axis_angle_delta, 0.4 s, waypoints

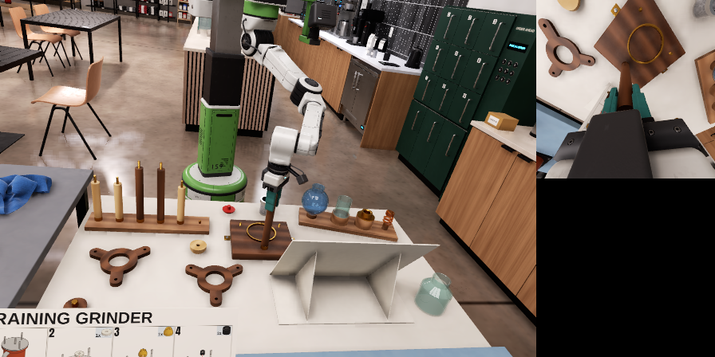R 934 -127 210, 0 0 -100, -65 76 0, 25. Base. Camera 1796 -602 818, -79 41 -47, 39 91 15

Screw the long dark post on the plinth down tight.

position: 0.0 -0.1 0.0; rotation: 0.00 0.00 -1.00 34.3; gripper: 3.5
base: 0.0 0.0 0.0
